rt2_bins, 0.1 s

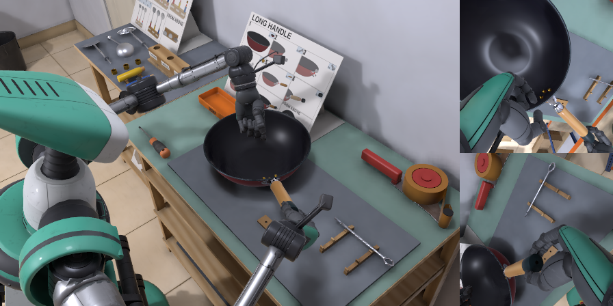R 567 -194 157, 14 94 -31, 54 -34 -77, 27, tips 15 23 125, 24 64 125, 7 67 125, -10 43 56, -22 42 51. L 599 38 186, -18 -91 -37, -19 -34 92, 5, tips 18 -32 107, 18 -62 108, 6 -44 74, -10 -41 66, -21 -39 60. Base. Camera 262 -768 952, 21 70 -68, 93 -36 -8

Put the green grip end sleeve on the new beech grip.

0 128 128 128 128 128 128 175 128 126 128 128 129 128 128 129 128 128 128 128 128 128 128 128 128 128 128 128 128 242 128 128 128 128 128 128 128 128 128 128 128 128 128 128 128 128 128 128
